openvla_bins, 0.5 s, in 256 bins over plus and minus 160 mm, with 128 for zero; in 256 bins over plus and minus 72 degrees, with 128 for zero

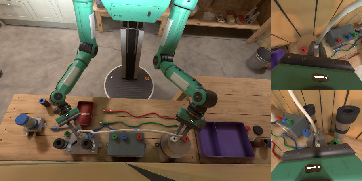R -297 219 733, 52 85 1, -81 50 -31, 16. L 197 205 645, -36 84 40, -87 -46 17, 15. Base. Camera 880, 7 -45 -89

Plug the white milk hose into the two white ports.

125 131 137 128 128 128 1 126 133 138 128 128 128 0 128 128 128
